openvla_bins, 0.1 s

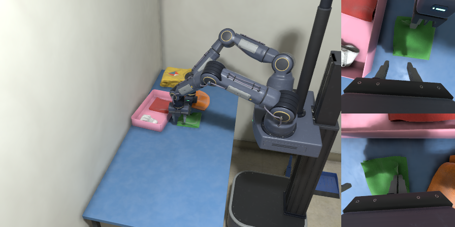R 115 -3 1883, -3 91 42, 25 -40 88, 2. L 52 36 1762, 6 67 74, 98 8 -16, 50. Base. Camera 1159, -3 -80 -60

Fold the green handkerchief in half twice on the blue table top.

128 126 129 128 128 128 46 128 128 128 128 128 128 117 128 128 128
